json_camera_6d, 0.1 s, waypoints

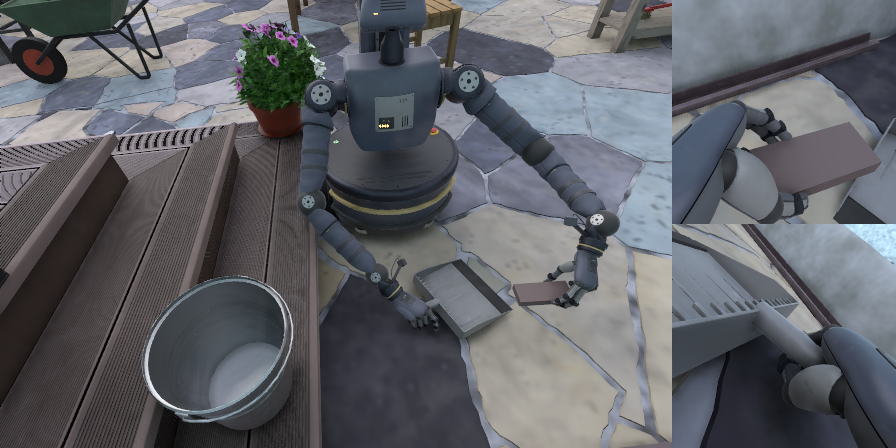R 278 322 1106, 36 83 43, 67 10 -74, 0, tips 30 78 87, 21 88 125, 6 41 65, -9 36 60, -21 35 54. L 608 189 975, -45 64 63, 5 -68 73, 54, tips 14 -12 124, 23 -81 125, 6 -80 125, -10 -43 56, -22 -41 51. Camera 1044, -9 -69 -72
{"right": {"position": [0.278, 0.322, 1.106], "rotation": [0.653, -0.555, 0.516, 0.666, 0.096, -0.740], "gripper": 0.000, "thumb": [0.030, 0.078, 0.087], "index": [0.021, 0.088, 0.125], "middle": [0.006, 0.041, 0.065], "ring": [-0.009, 0.036, 0.060], "little": [-0.021, 0.035, 0.054]}, "left": {"position": [0.608, 0.189, 0.975], "rotation": [-0.894, -0.358, -0.270, 0.053, -0.683, 0.728], "gripper": 0.054, "thumb": [0.014, -0.012, 0.124], "index": [0.023, -0.081, 0.125], "middle": [0.006, -0.080, 0.125], "ring": [-0.010, -0.043, 0.056], "little": [-0.022, -0.041, 0.051]}}

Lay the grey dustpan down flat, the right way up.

{"right": {"position": [0.278, 0.321, 1.105], "rotation": [0.655, -0.550, 0.518, 0.666, 0.096, -0.740], "gripper": 0.000, "thumb": [0.030, 0.078, 0.087], "index": [0.021, 0.087, 0.126], "middle": [0.006, 0.042, 0.062], "ring": [-0.009, 0.038, 0.055], "little": [-0.021, 0.035, 0.054]}, "left": {"position": [0.608, 0.189, 0.974], "rotation": [-0.898, -0.354, -0.262, 0.055, -0.681, 0.731], "gripper": 0.040, "thumb": [0.019, -0.048, 0.115], "index": [0.023, -0.062, 0.122], "middle": [0.006, -0.062, 0.119], "ring": [-0.010, -0.043, 0.056], "little": [-0.021, -0.041, 0.051]}}
